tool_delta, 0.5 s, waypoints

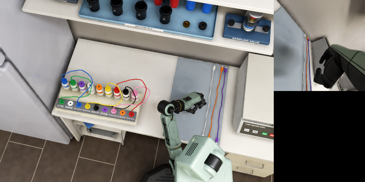R 323 1651 638, 58 80 -16, 63 -31 71, 10, tips 22 36 129, 23 77 130, 8 53 89, -13 48 80. Base. Camera 2530, -2 91 41, 100 2 0

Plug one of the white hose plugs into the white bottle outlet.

R556617528521540558501t500499500i500500500m500500500r500500500 B500500500
